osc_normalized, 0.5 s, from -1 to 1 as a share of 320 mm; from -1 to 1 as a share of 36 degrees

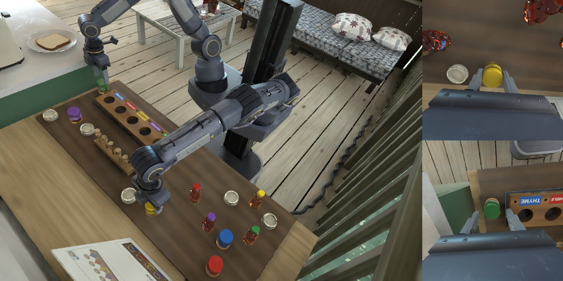R 459 -441 871, 0 0 -100, -1 100 0, 62. L 680 158 835, -1 0 -100, -1 100 0, 43. Base. Camera 888 457 1577, -55 -35 -75, -66 74 13

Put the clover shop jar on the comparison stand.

[0.000, 0.000, 0.000, 0.000, 0.000, 0.000, -0.12, -0.049, -0.090, 0.284, 0.000, 0.000, 0.000, 0.38, 0.000, 0.000, 0.000]
